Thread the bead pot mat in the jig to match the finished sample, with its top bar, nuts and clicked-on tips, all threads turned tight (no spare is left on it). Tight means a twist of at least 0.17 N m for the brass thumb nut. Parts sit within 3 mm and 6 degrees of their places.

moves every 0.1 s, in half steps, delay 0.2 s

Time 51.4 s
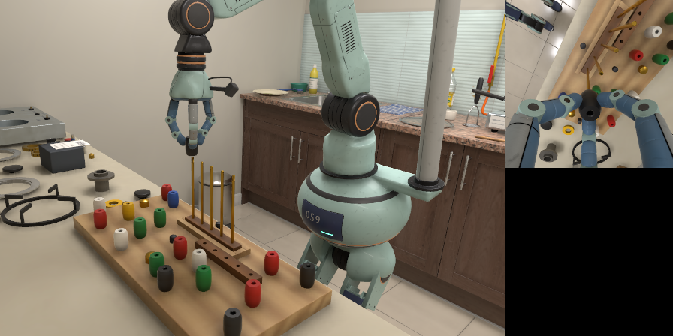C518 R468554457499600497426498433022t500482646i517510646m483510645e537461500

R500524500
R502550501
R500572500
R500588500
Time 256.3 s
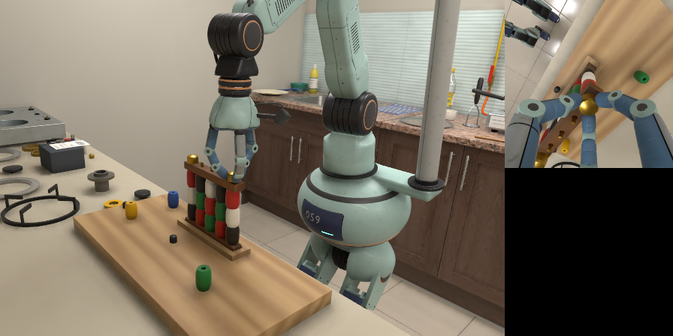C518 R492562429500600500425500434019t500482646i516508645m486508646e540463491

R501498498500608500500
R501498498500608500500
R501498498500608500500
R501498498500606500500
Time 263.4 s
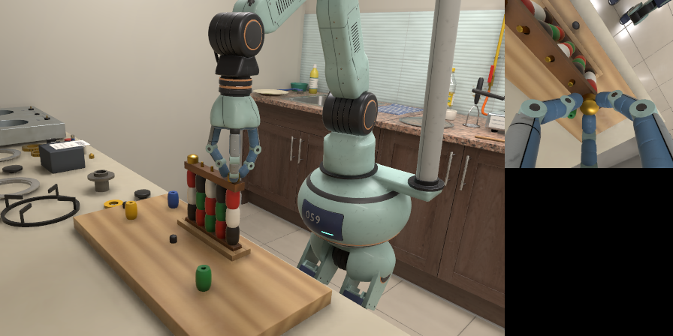C518 R492561429500600500585500447019t500483646i516508646m485509646e540463491

R500502500500608500500
R500500500500610500500
R501500498500608500500
R501502498500610500500
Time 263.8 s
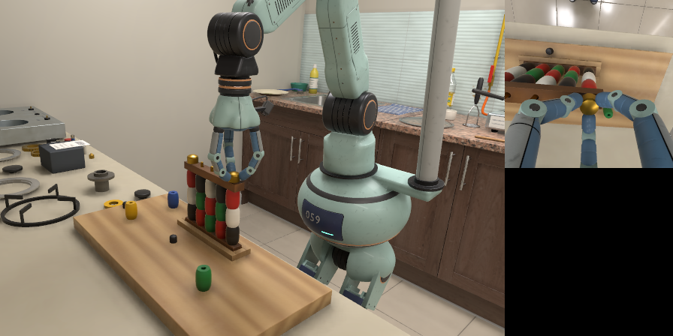C518 R492561429500600500518500402019t500483646i516509646m485509646e540463491

R500502500500610500500
R500500500501608498500
R501500498501608498500
R500502500500608500500
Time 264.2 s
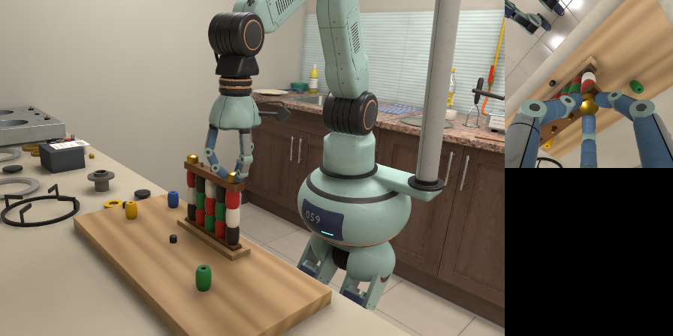C518 R492561429500600500441499420019t500483646i516509646m485509646e541463491

R500500500500608500500
R500500500500608500500
R498502499502610501500
R500500500502608501500
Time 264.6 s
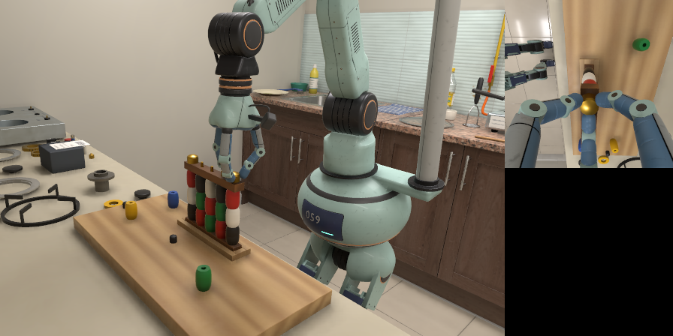C518 R492561429500600500401500488019t500483646i516509646m485509646e540463491

R500500500500608500500
R500500500500608500500
R500502500500608500500
R500502500500608500500
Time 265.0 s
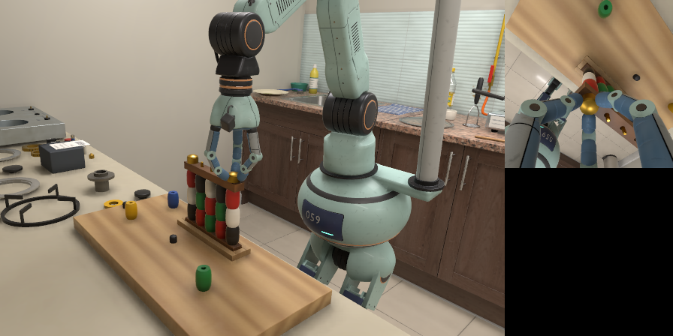C518 R492561429500600500424500565019t500483646i516509646m485509646e540463491

R500500500500610500500
R500500500500610500500
R500500500500602500500
R500500500500564500500
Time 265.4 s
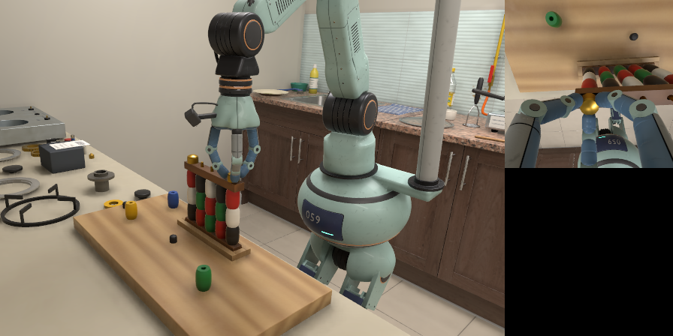C518 R492561429500600500496500600019t500483646i516508646m485509646e540463491

R500500500500524500500t500510496i485494493m513492493
Rt500509496i487496494m511493494
Rt500510496i485495493m512492493
Rt500512495i483494492m514491492
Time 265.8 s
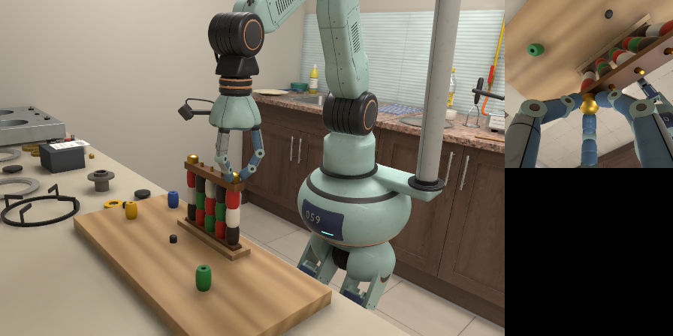C518 R492561429500600499544500590019t500483646i516508646m485509646e540463491

Rt500512494i482493491m515490491
R500502500
R500504500
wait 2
R499502502500498500500t500509496i487495494m511492494
R499502502500488500500t500503499i495498498m504497498
R500502500500454500500t500499500i501500500m499501500
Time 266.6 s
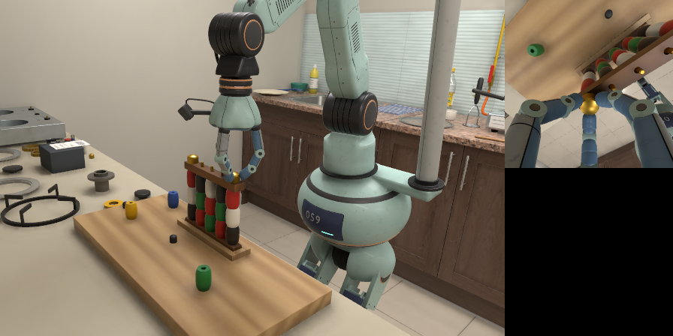C518 R492561429500600499543501590019t500483646i516508646m485509646e540463491

R500502500500416500500t500497500i503501500m498502500
R500502500500398500500i503501500m498502500
R500502500500396500500i502501500
R500500500500396500500t500499500m499501500
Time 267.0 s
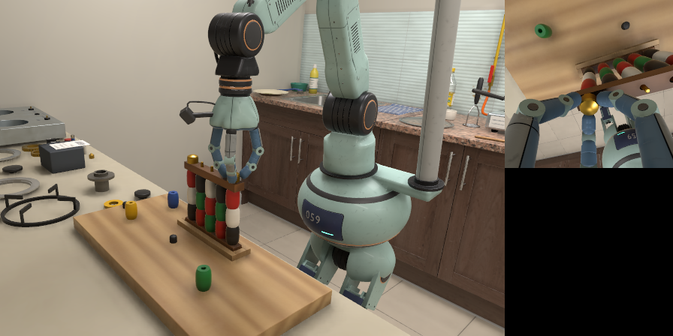C518 R492562429500600500501500600024t500480646i518509646m483510646e540463491

R500498500500394500500t500498500m499501500
R500500500498396499500i501501500m499501500
R500500500498396499500m499500500
R500500500500394500500t500499500
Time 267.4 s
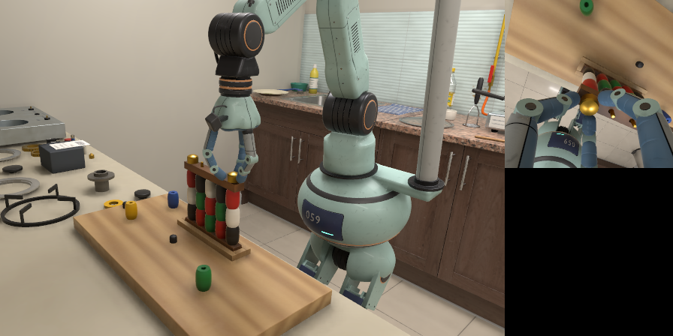C518 R492562429500600500429500571027t500478646i519510646m482511646e540463491

R500500500500394500500m499500500
R500500500500396500500
R500500500500394500500
R500500500498394499500
